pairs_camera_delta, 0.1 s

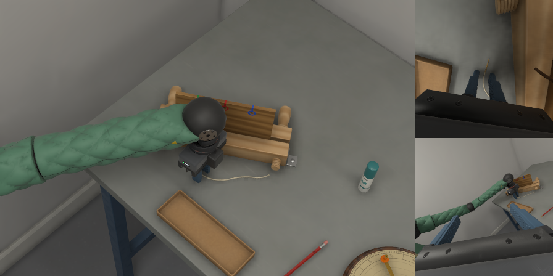R 48 318 940, -45 -64 62, 84 -8 53, 110. L -14 77 1554, -3 56 83, 61 -65 46, 22. Camera 2165, 3 -56 -83

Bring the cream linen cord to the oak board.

R: position x=+0 y=+0 z=+0 | L: position x=+0 y=+0 z=+1 grip=-3
